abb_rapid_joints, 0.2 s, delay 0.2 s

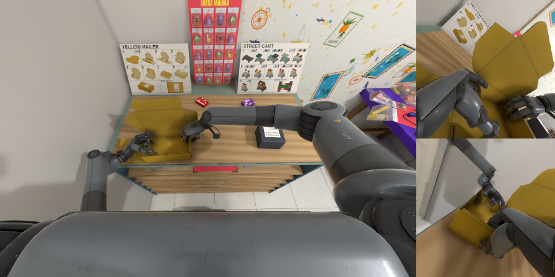R joints 65 31 -87 84 113 -30 -52, 497 94 47, -3 18 -98, -6 98 18, 6, tips 16 37 121, 25 59 123, 6 60 123, -14 61 121. L joints -10 17 19 87 104 -67 -2, 475 282 71, 14 -98 -10, -99 -15 9, 54, tips 16 3 121, 28 -91 125, 6 -43 76, -13 -41 66. Torso joints 775. Base. Head 0 58. Camera 117 -2 676, 53 0 -85, 0 -100 0
T_ROB_R: MoveAbsJ [65.4,31.2,-87.2,84.1,112.7,-29.8,-52.4], vmax, fine, tool0;
T_ROB_R: g_MoveTo 6.2;
T_ROB_R: Set_thumb [16.2,37.1,121.5];
T_ROB_R: Set_index [24.6,59.1,123.5];
T_ROB_R: Set_middle [5.6,60.4,123.2];
T_ROB_R: Set_ring [-13.9,61.4,120.5];
T_ROB_L: MoveAbsJ [-9.8,17.3,19.5,87.4,103.6,-66.6,-2.3], vmax, fine, tool0;
T_ROB_L: g_MoveTo 53.6;
T_ROB_L: Set_thumb [16.4,3.1,120.6];
T_ROB_L: Set_index [27.6,-90.9,125.0];
T_ROB_L: Set_middle [5.6,-43.2,75.7];
T_ROB_L: Set_ring [-13.2,-40.7,66.4];
Set_torso [775.3];
Set_base [0.0,0.0,0.0];
Set_head [0.1,58.0];

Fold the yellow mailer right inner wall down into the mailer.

T_ROB_R: MoveAbsJ [77.3,26.7,-100.0,84.3,105.3,-27.5,-34.4], vmax, fine, tool0;
T_ROB_R: g_MoveTo 0.5;
T_ROB_R: Set_thumb [19.2,59.7,112.7];
T_ROB_R: Set_index [23.6,42.5,117.1];
T_ROB_R: Set_middle [5.6,48.7,117.8];
T_ROB_R: Set_ring [-14.1,54.4,118.0];
T_ROB_L: MoveAbsJ [-9.3,17.5,19.7,85.6,103.9,-67.7,-3.6], vmax, fine, tool0;
T_ROB_L: g_MoveTo 57.4;
T_ROB_L: Set_thumb [5.4,7.0,118.7];
T_ROB_L: Set_index [27.4,-89.7,125.1];
T_ROB_L: Set_middle [5.6,-43.4,74.7];
T_ROB_L: Set_ring [-13.2,-40.7,65.6];
Set_torso [774.4];
